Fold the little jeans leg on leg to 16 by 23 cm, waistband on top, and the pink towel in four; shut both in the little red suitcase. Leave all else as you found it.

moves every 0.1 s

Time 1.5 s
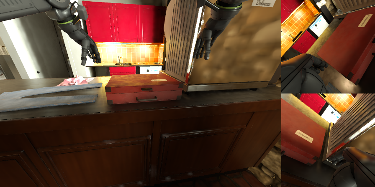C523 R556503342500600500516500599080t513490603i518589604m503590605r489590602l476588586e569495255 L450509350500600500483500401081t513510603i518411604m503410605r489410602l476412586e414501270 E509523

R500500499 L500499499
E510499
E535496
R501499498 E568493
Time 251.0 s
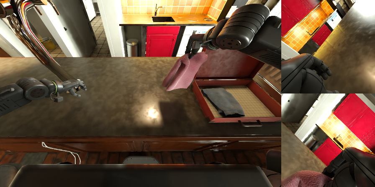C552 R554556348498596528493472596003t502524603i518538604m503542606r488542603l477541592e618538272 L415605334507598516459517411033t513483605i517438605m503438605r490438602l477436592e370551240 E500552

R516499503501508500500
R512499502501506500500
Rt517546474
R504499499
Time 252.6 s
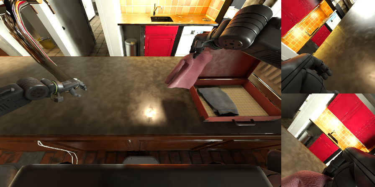C552 R558555349501596529500471596003t501524603i518538604m503542606r488542603l477541592e621539270 L416605333507598516459518411033t513483605i517438605m503438605r490438602l477436592e372551240 E500552

B489451500
B487445500
B486439500
B484435500
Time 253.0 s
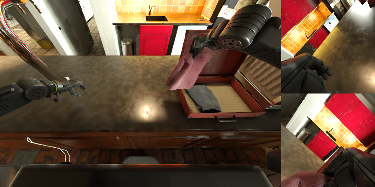C552 R558555349501596529500471596003t501524603i518538604m503542606r488542603l477541592e616539272 L415605334507598516459517411033t513483605i517438605m503438605r490438602l477436592e368551241 E500552

B484432500
B484431500
B484431500
B484432500
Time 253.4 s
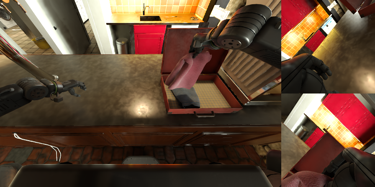C552 R557556349501596529500471596003t501524603i518538604m503542606r488542603l477541592e614539273 L415605334507598516459517411033t513483605i517438605m503438605r490438602l477436592e366551241 E500552

B485435500
B486440500
B487447500
B489454500
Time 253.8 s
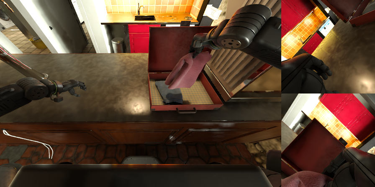C552 R557556349500596529500471596003t501524603i518538604m503542606r488542603l477541592e615539272 L414605334506598516459517411033t513483605i517438605m503438605r490438602l477436592e367551241 E500552

B491461500
B493469500
B495479500
B497490500
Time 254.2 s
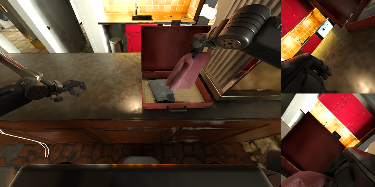C552 R557556349500596529500471596003t501524603i518538604m503542606r488542603l477541592e616539272 L414605334506598516459517411033t513483605i517438605m503438605r490438602l477436592e368551240 E500552

hold
hold
hold
hold
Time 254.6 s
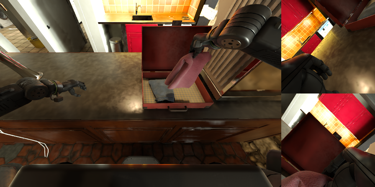C552 R558555349501596529500471596003t501524603i518538604m503542606r488542603l476541592e619539271 L415605334507598516459517411033t513483605i517438605m503438605r490438602l477436592e371551240 E500552

hold
hold
hold
hold
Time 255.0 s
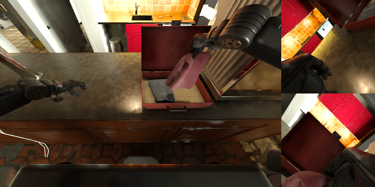C552 R557556349501596529500471596003t501524603i518538604m503542606r488542603l477541592e618539272 L415605334507598516459517411033t513483605i517438605m503438605r490438602l477436592e370551240 E500552

hold
hold
hold
hold
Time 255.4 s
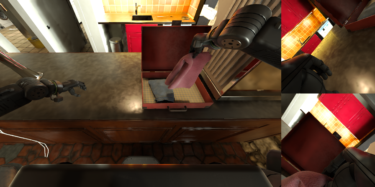C552 R557556349501596529500471596003t501524603i518538604m503542606r488542603l476541592e618539272 L415605334507598516459517411033t513483605i517438605m503438605r490438602l477436592e370551240 E500552

hold
hold
hold
hold
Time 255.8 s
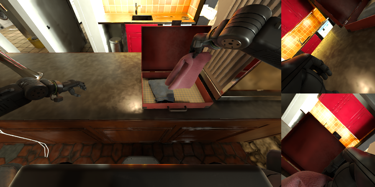C552 R557556349501596529500471596003t501524603i518538604m503542606r488542603l476541592e618539272 L415605334507598516459517411033t513483605i517438605m503438605r490438602l477436592e370551240 E500552

hold
hold
hold
hold
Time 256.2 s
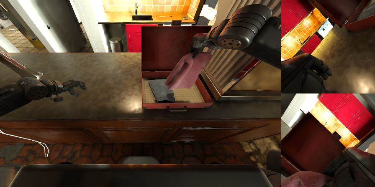C552 R557556349501596529500471596003t501524603i518538604m503542606r488542603l476541592e618539272 L415605334507598516459517411033t513483605i517438605m503438605r490438602l477436592e370551240 E500552

hold
hold
hold
hold
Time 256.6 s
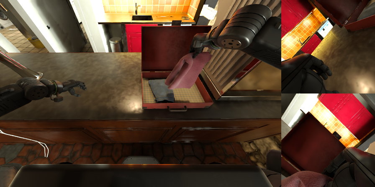C552 R557556349501596529500471596003t501524603i518538604m503542606r488542603l476541592e618539272 L415605334507598516459517411033t513483605i517438605m503438605r490438602l477436592e370551240 E500552

hold
R505499502
R510499506
R516499512
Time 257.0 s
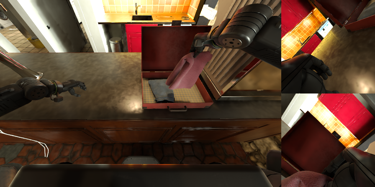C552 R559555351501596529500471596003t501524603i518538604m503542606r488542603l476541592e619539271 L415605334507598516459517411033t513483605i517438605m503438605r490438602l477436592e370551240 E500552

R520500517
R522500519
R522500519
R522499519
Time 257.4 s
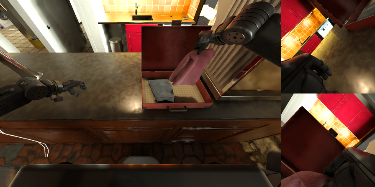C552 R566556358500596529500471596003t501524603i518538604m503542606r488542603l476541592e619540271 L415605334507598516459517411033t513483605i517438605m503438605r490438602l477436592e370551240 E500552

R521499518
R519499518
R518499517
R517499517
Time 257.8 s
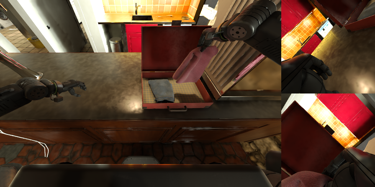C552 R573556364501596529500471596003t501524603i518538604m503542606r488542603l476541592e619541271 L415605334507598516459517411033t513483605i517438605m503438605r490438602l477436592e370551240 E500552

R516500517
R515500516
R514500516
R512500515
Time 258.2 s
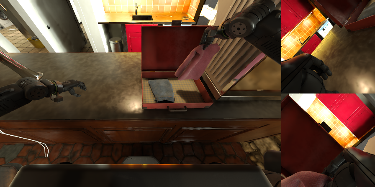C552 R578556370501596529500471596003t501524603i518538604m503542606r488542603l476541592e618541273 L415605334507598516459517411033t513483605i517438605m503438605r490438602l477436592e370551240 E500552

R510500515
R509500514
R508500514e494496508
R507501514
